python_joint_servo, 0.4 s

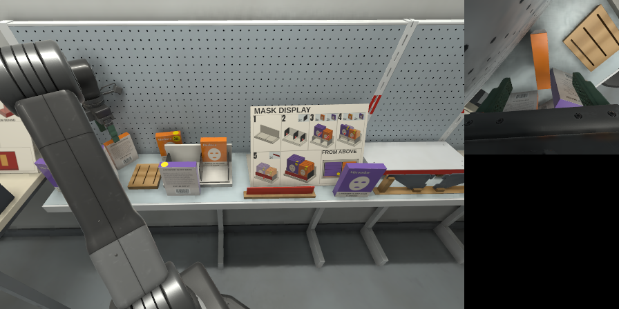R joints 0 48 53 0 79 77, 693 -63 165, 0 0 -100, -97 -24 0, 91. Torso joints 385. Base. Head -36 42. Camera -100 -49 653, 60 -43 -67, -59 -81 0
arm.servo_j([-0.004, 0.845, 0.921, -0.004, 1.378, 1.336])
arm.gripper.move(0.091)
torso.move(0.385)
base.move(0.000, 0.000, 0.000)
head.move(-0.629, 0.739)

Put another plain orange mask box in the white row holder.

arm.servo_j([0.003, 0.872, 0.973, 0.001, 1.293, 1.318])
arm.gripper.move(0.047)
